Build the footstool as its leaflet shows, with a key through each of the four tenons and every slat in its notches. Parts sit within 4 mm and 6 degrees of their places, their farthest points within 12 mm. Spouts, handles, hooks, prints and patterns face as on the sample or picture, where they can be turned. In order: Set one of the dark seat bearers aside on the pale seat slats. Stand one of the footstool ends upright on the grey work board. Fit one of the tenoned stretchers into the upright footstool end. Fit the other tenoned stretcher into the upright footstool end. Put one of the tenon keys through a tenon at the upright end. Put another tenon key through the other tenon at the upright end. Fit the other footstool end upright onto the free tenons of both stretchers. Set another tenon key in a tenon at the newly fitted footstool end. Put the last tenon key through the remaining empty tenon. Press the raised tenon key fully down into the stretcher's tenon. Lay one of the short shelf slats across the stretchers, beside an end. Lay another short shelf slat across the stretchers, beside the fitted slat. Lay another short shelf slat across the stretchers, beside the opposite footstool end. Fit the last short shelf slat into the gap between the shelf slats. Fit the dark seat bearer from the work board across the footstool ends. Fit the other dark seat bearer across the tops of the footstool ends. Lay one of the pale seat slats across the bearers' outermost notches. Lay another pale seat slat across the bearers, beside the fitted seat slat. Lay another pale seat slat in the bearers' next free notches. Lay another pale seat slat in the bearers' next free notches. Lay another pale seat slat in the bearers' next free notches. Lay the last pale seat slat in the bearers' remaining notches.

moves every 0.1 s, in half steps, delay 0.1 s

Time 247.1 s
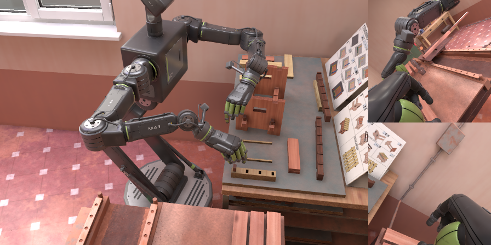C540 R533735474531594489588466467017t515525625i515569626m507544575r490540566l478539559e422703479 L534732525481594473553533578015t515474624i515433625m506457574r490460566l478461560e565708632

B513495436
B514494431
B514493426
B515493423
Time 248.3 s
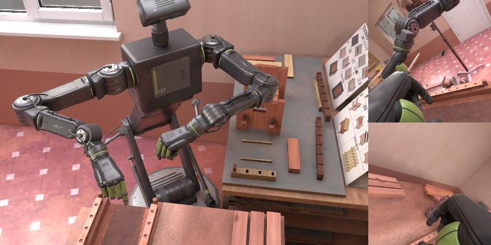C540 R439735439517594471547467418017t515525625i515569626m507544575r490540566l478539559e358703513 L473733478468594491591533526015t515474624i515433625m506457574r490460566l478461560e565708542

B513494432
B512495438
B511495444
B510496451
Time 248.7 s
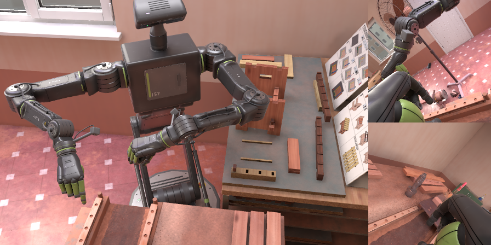C540 R410735442511594468530466411017t515525625i515569626m507544575r490540566l478539559e344703531 L451733473467594498594533507015t515474624i515433625m506457574r490460566l478461560e553708516

B508497458
B507498466
B505498474
B504498482
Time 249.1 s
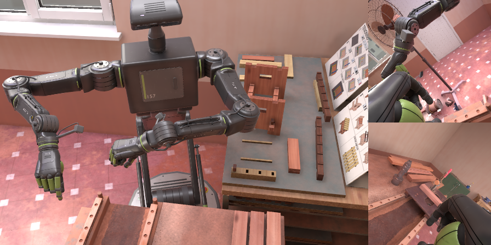C540 R392735446507594467519466408017t515525625i515569626m507544575r490540566l478539559e338703544 L437732472467594502594533496015t515474624i515433625m506457574r490460566l478461560e543708502

B502499490
hold
hold
hold
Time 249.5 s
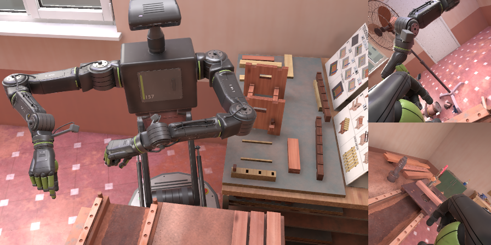C540 R389735448506594467516466407017t515525625i515569626m507544575r490540566l478539559e336703548 L434733472467594503594533493015t515474624i515433625m506457574r490460566l478461560e540708498

hold
hold
hold
hold
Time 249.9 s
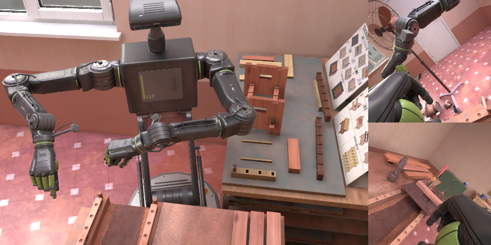C540 R389735448506594467517466407017t515525625i515569626m507544575r490540566l478539559e336703547 L434733472467594503594533494015t515474624i515433625m506457574r490460566l478461560e540708498

hold
L514500509
L529502513501502499500
L552508520503502494500
L573514527504502493500
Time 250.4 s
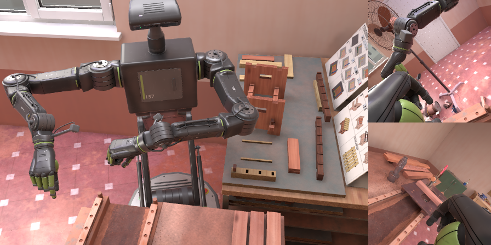C540 R389735448506594467517466407017t515525625i515569626m507544575r490540566l478539559e336703547 L437733474467594503594533493015t515474624i515433625m506457574r490460566l478461560e543709498

L590520533506504492500e567502524
L595522536507506490500
L598524536506506489500
L600526538506504489500
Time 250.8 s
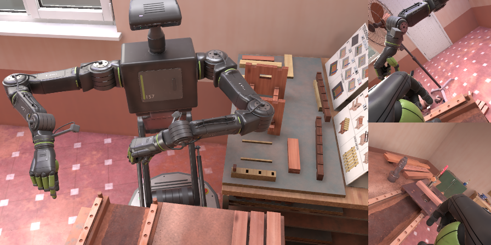C540 R389735448506594467517466407017t515525625i515569626m507544575r490540566l478539559e336703547 L455737480473596508596527492015t515474624i515433625m506457574r490460566l478461560e557710504

L600528538506504489500
L598530536509504489500e565504548
L598532536509504489500
L597532535506506489500
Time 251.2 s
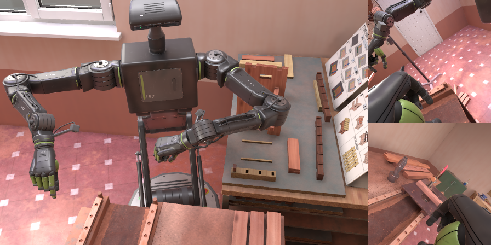C540 R389735448506594467517466407017t515525625i515569626m507544575r490540566l478539559e336703548 L477744488481597513597520490015t515474624i515433625m506457574r490460566l478461560e573712514

L595534536506506489500
L595536536506504489500
L595538536506504489500e548498562
L595540533507504490500
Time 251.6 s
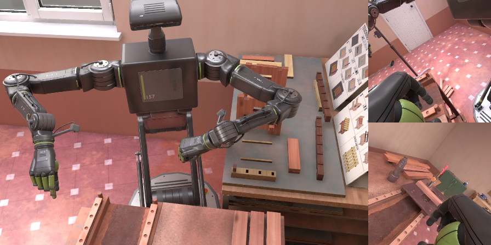C540 R389735448506594467516466407017t515525625i515569626m507544575r490540566l478539559e336703548 L498752496489598518598513488015t515474624i515433625m506457574r490460566l478461560e585714527

L595540533507506490500
L594540535506506489500
L594540535504504490500
L591542534504504490500
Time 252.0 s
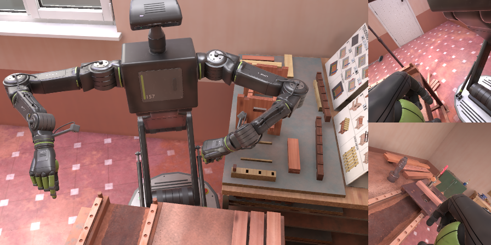C540 R389735448506594467517466407017t515525625i515569626m507544575r490540566l478539559e336703547 L519761503497597523599506485015t515474624i515433625m506457574r490460566l478461560e593714541

L583540531504504490500
L569538526504504490500e513490534
L548530518
L528520509502502496500
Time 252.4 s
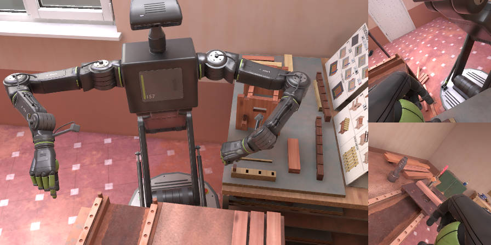C540 R389735448506594467517466407017t515525625i515569626m507544575r490540566l478539559e336703547 L537770510504596526598500482015t515474624i515433625m506457574r490460566l478461560e598713551

L513510505
L503502503
hold
hold
hold
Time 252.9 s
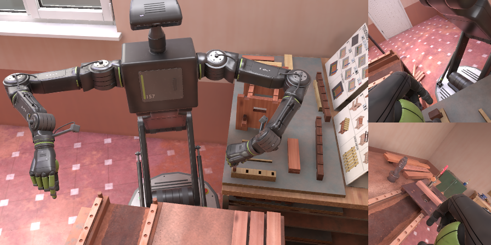C540 R389735448506594467517466407017t515525625i515569626m507544575r490540566l478539559e336703547 L541773511506596527598499482015t515474624i515433625m506457574r490460566l478461560e599713553

hold
L499498501
L496498501
hold
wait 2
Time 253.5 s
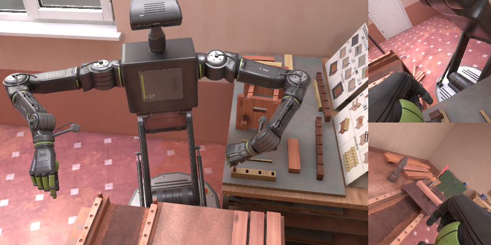C540 R389735448506594467517466407017t515525625i515569626m507544575r490540566l478539559e336703547 L541773511506596527598499482015t515474624i515433625m506457574r490460566l478461560e598713553

L499504501
L497512500
L497520500501500501500
L496526498
L496526498
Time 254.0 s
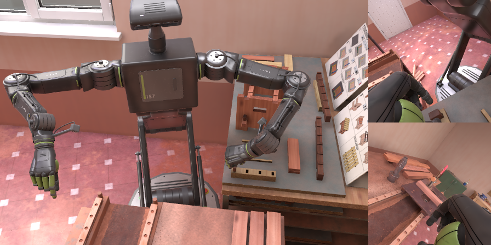C540 R389735448506594467517466407017t515525625i515569626m507544575r490540566l478539559e336703547 L540776511506596527598499482015t515474624i515433625m506457574r490460566l478461560e598714552

L499522501
L501514501
L501506501
L499502501
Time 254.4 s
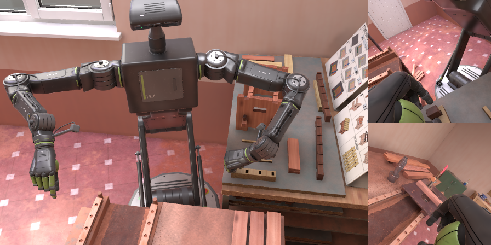C540 R389735448506594467517467407017t515525625i515569626m507544575r490540566l478539559e336703547 L540781511506596527598499482015t515474624i515433625m506457574r490460566l478461560e597716551

hold
hold
hold
Lt500494500i500505500
hold
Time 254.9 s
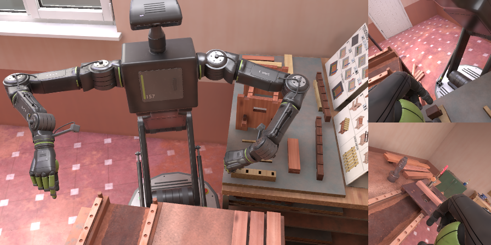C540 R389735448506594467517466407017t515525625i515569626m507544575r490540566l478539559e336703547 L539781511506596527598499482014t515474624i515433625m506457574r490460566l478461560e597717551

Lt500494500i500505500
Lt500495500i500505500
Lt500495500i501505500
Lt500495500i501505500
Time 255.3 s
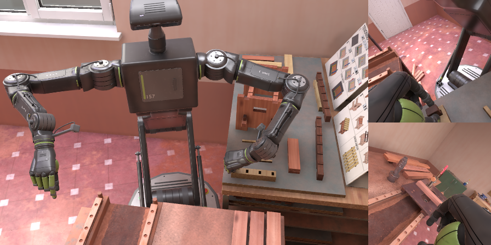C540 R389735448506594467517466407017t515525625i515569626m507544575r490540566l478539559e336703547 L539781511506596527598499482003t515466625i515439626m506457574r490460566l478461560e597717551

Lt500498499i500502499
Lt501494498i501506498m500500498r500500498l501500498
Lt501493497i501507497m500500497r500500497
Lt501492498i501507498m500500497r500500497l501500497
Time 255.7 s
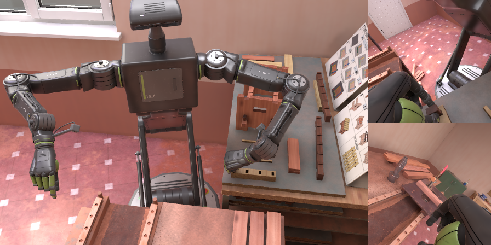C540 R389735448506594467517466407017t515525625i515569626m507544575r490540566l478539559e336703547 L539781511506596527598499482001t515465624i516441625m506456573r490460565l479461559e597717551

L501496501m500500497r500500497
L501494501m500500497r500500497l500500498
L501486501m500500497r500500497l500500498
L500478503
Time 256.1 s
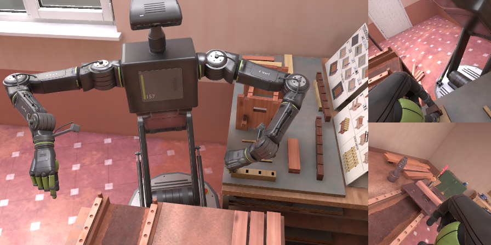C540 R389735448506594467517466407017t515525625i515569626m507544575r490540566l478539559e336703547 L540780511506596527598499482001t515465624i516441625m506456569r490460561l479461556e597716551

L500468503m500500497r500499498l500499498
L501458501
L501454501
L500456503m500499498r499499498l500499498
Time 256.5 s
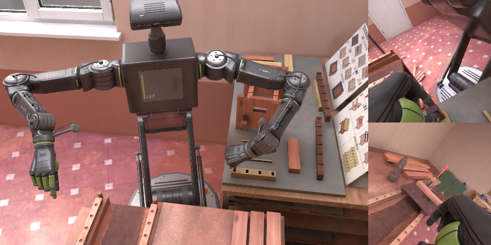C540 R389735448506594467517466407017t515525625i515569626m507544575r490540566l478539559e336703547 L540773511506596527598499482001t515465624i516441625m506456566r490459559l479460554e598715552

L500464503
L501476501
L501486501
hold
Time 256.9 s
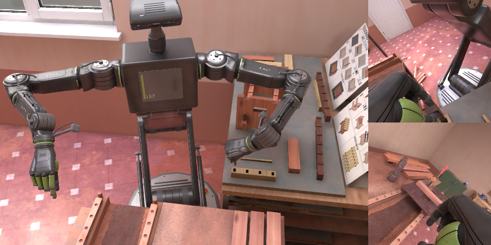C540 R389735448506594467517466407017t515525625i515569626m507544575r490540566l478539559e336703547 L540766511506596527598499482002t515465624i516441625m506455565r490459557l478459552e598713552

hold
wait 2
L500492497500496500500
L500482492500492500500
L500468486500484500500
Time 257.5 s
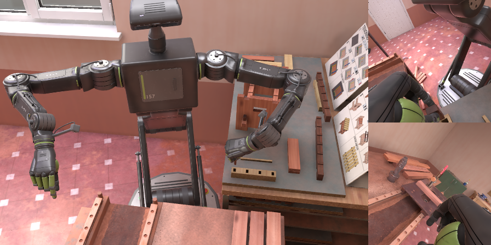C540 R389735448506594467517466407017t515525625i515569626m507544575r490540566l478539559e336703547 L540765510505596527599500484002t515465624i516441625m506455565r490459557l478459552e598712552

L502458479500478500500
L502450473500472500500
L502446470500468500500
L502444468499468499500
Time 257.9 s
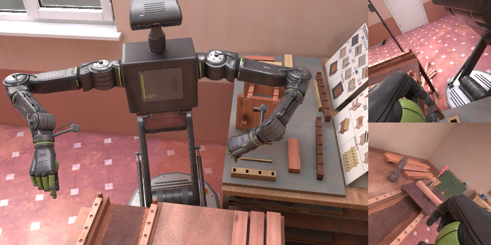C540 R389735448506594467517466407017t515525625i515569626m507544575r490540566l478539559e336703547 L540756505500596528600499502002t515465624i516441625m506455565r490459557l478459552e599710553

L502446468499468499500e503478503
L502448470500468500500
L502450470500466500500
L501450469500466500500
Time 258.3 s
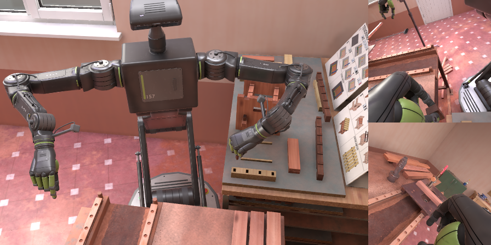C540 R389735448506594467517466407017t515525625i515569626m507544575r490540566l478539559e336703547 L540745497494596527597499526002t515465624i516441625m506455565r490459557l478459552e599706554

L503452469499468499500
L502454470497468500500
L502456470499468501500
L501460472500472500500
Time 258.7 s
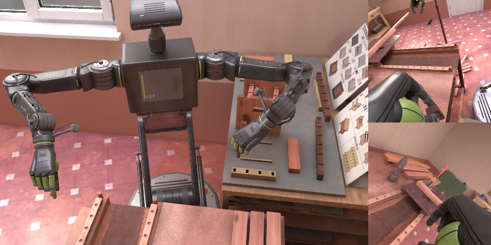C540 R389735448506594467517467407017t515525625i515569626m507544575r490540566l478539559e336703547 L540734490487596524587499549002t515465624i516441625m506455565r490459557l478459552e599704554

L499466476499476499500
L500476483499482499500
L502486493500488500500
L501492499500494500500
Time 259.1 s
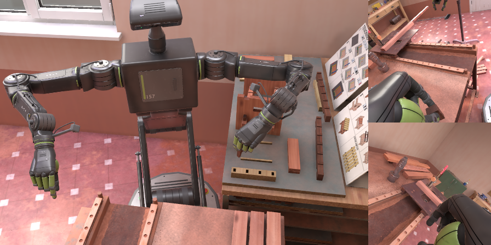C540 R389735448506594467517467407017t515525625i515569626m507544575r490540566l478539559e336703547 L540728485484596522578499563002t515465624i516441625m506455565r490459557l478459552e599702553

hold
hold
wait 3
B499500504
B497500511
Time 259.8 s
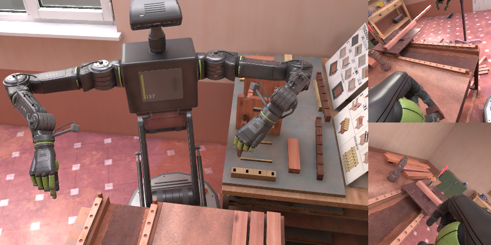C540 R389735448506594467517467407017t515525625i515569626m507544575r490540566l478539559e336703547 L540728485483596521577499564002t515465624i516441625m506455565r490459557l478459552e599702553

B495500520
B493500528
B491501535
B489501542
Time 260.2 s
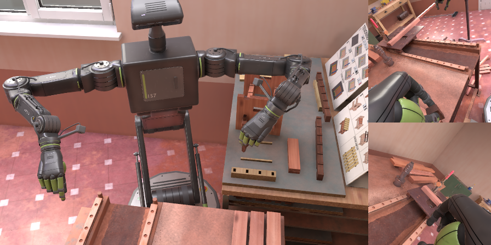C540 R398735445508594468523466409017t515525625i515569626m507544575r490540566l478539559e338703542 L546728492482596520572499569002t515465624i516441625m506455565r490459557l478459552e600702562

B487500549
B485500556
B484500561
B483500566
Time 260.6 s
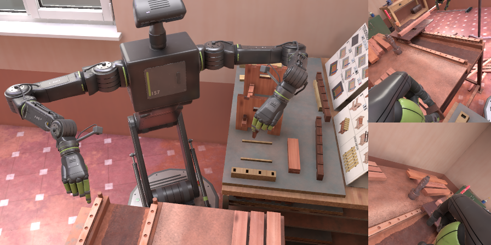C540 R419735442513594469537467413017t515525625i515569626m507544575r490540566l478539559e344703529 L558728512479596517561499579002t515465624i516441625m506455565r490459557l478459552e601702587

B481500571
B480500575
B480500578
B479500580
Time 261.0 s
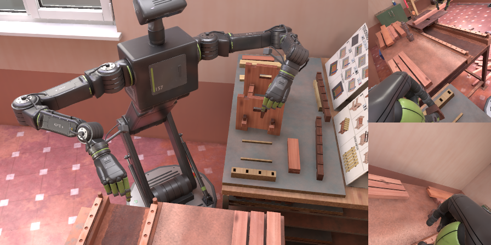C540 R449735443520594473555467423017t515525625i515569626m507544575r490540566l478539559e356703512 L570728541476596512542499591002t515465624i516441625m506455565r490459557l478459552e595702623

B479500582
B479499583
B479499583
B478500582
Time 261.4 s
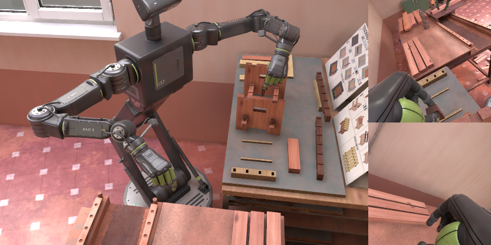C540 R482735452526594479572467440017t515525625i515569626m507544575r490540566l478539559e375703496 L575728577474596506518499598002t515465624i516441625m506455565r490459557l478459552e579702662

B479500580
B480500577
B481500574
B482500570
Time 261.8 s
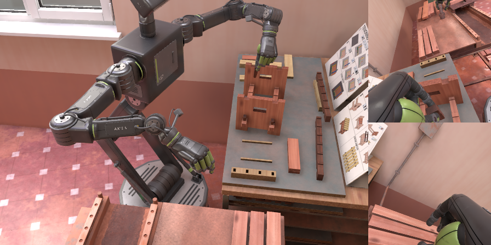C540 R511735468530594485585467459017t515525625i515569626m507544575r490540566l478539559e397703485 L570728612473596499494499600002t515465624i516441625m506455565r490459557l478459552e553702696

L499498499 B483500566
B484500561
B485500555
B487500548
